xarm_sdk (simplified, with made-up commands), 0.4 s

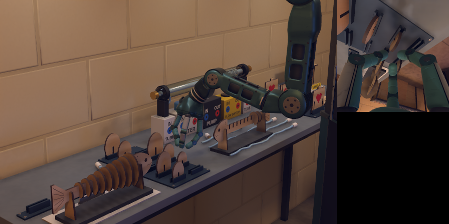R 387 -174 92, 27 20 -94, -60 80 0, 22, tips 0 -20 153, 16 9 152, -17 10 152. Base. Camera 781 1484 711, -20 -94 -29, -98 20 0
arm.set_servo_cartesian([386.9, -173.7, 92.0, -180.0, 19.9, -143.0])
arm.set_gripper_position(128)
arm.move_thumb(0.0, -19.6, 152.7)
arm.move_index(16.4, 9.5, 152.1)
arm.move_middle(-17.0, 9.8, 152.3)
base.move(0.0, 0.0, 0.0)

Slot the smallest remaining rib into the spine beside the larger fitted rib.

arm.set_servo_cartesian([387.0, -173.6, 77.2, -179.9, 19.9, -143.1])
arm.set_gripper_position(131)
arm.move_thumb(0.0, -19.8, 152.6)
arm.move_index(16.6, 9.4, 152.1)
arm.move_middle(-17.0, 10.1, 152.3)
base.move(-0.3, 0.0, 0.0)
